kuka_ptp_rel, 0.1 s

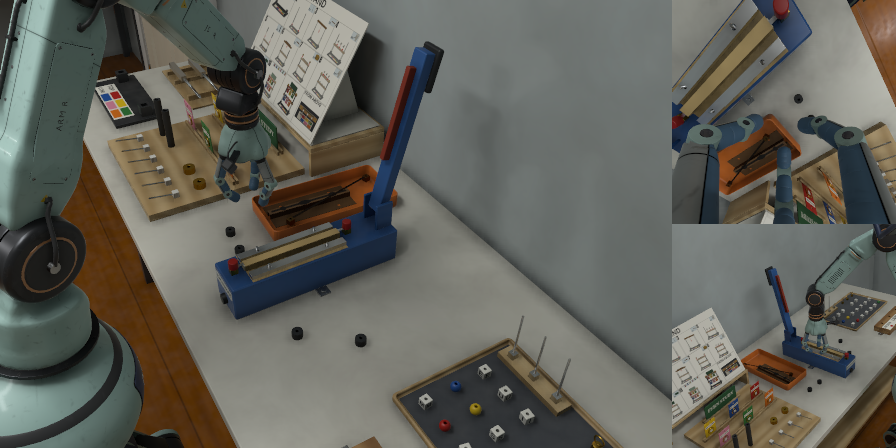R joints -25 13 119 -5 41 -82, 359 170 159, 0 0 -100, -35 94 0, 43, tips 0 -35 147, 23 13 147, -23 13 147. Torso joints 268. Base. Camera 13 -769 863, 39 68 -62, 87 -49 0

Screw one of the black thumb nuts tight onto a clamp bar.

PTP_REL {A1 -1.29, A2 0.61, A3 -0.51, A4 -0.34, A5 0.02, A6 -0.17}
GRIP(31.4)
SET_thumb({thumb_x 0.0, thumb_y 3.5, thumb_z 0.0})
